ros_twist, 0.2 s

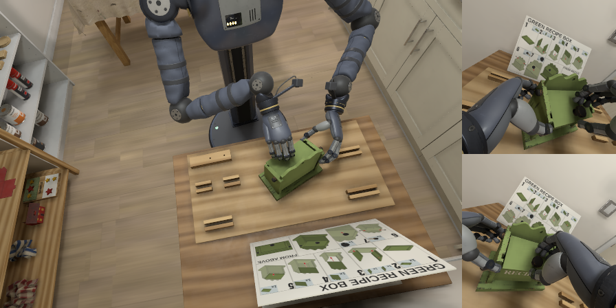R 502 33 949, 32 12 -94, 95 -4 32, 36, tips 15 20 125, 21 72 126, 4 71 125, -13 68 121, -28 70 109. L 511 122 917, 27 -82 -50, -95 -31 -2, 79, tips 15 -1 124, 21 -95 126, 4 -95 125, -12 -90 122, -28 -92 108. Camera 816 -138 1685, -43 -1 -90, 24 96 -12

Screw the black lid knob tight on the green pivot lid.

right_twist: {linear: {x: -0.005, y: 0.003, z: -0.005}, angular: {x: -0.63, y: -0.21, z: 1.81}}
right_gripper: {position: 0.036}
right_thumb: {thumb_x: 0.000, thumb_y: 0.000, thumb_z: 0.000}
right_index: {index_x: 0.000, index_y: -0.005, index_z: 0.002}
right_middle: {middle_x: 0.000, middle_y: 0.000, middle_z: 0.000}
right_ring: {ring_x: 0.000, ring_y: 0.000, ring_z: 0.000}
right_little: {little_x: 0.001, little_y: 0.007, little_z: -0.001}
left_twist: {linear: {x: 0.000, y: 0.000, z: 0.000}, angular: {x: 0.00, y: 0.00, z: 0.00}}
left_gripper: {position: 0.064}
left_thumb: {thumb_x: 0.000, thumb_y: 0.000, thumb_z: 0.000}
left_index: {index_x: 0.000, index_y: 0.000, index_z: 0.000}
left_middle: {middle_x: 0.000, middle_y: 0.000, middle_z: 0.000}
left_ring: {ring_x: 0.000, ring_y: 0.000, ring_z: 0.000}
left_little: {little_x: 0.000, little_y: 0.000, little_z: 0.000}
